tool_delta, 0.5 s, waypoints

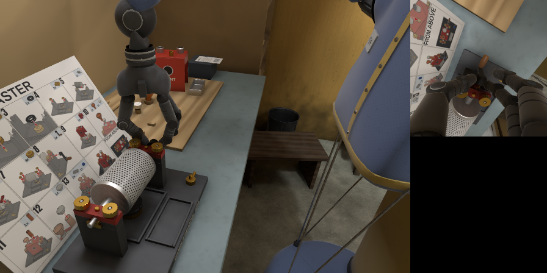R -118 370 554, 4 100 -6, 99 -3 13, 23, tips 0 -16 176, 15 38 178, -15 22 180. Camera 1293, 1 55 84, 100 -3 0

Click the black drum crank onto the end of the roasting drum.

R500500500500500500535t500473501i500506500m500512498
